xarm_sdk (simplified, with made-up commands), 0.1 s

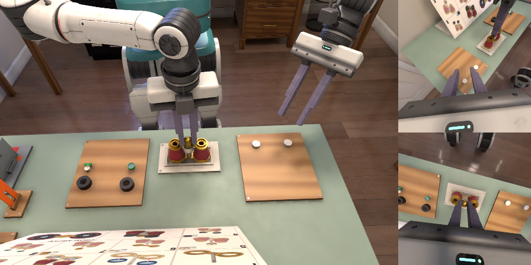R 501 27 80, 0 0 -100, -1 100 0, 16. L 496 265 117, 41 -46 -79, -74 -67 0, 34. Base. Camera 890 24 559, -64 5 -76, 11 99 -3
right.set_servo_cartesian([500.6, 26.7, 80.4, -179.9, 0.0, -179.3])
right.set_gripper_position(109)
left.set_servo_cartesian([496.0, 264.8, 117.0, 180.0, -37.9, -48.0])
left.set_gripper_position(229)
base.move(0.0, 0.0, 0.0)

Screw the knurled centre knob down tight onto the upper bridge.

right.set_servo_cartesian([500.1, 26.9, 80.4, -179.9, -0.1, -206.1])
right.set_gripper_position(3)
left.set_servo_cartesian([496.2, 264.6, 117.5, 180.0, -37.9, -48.0])
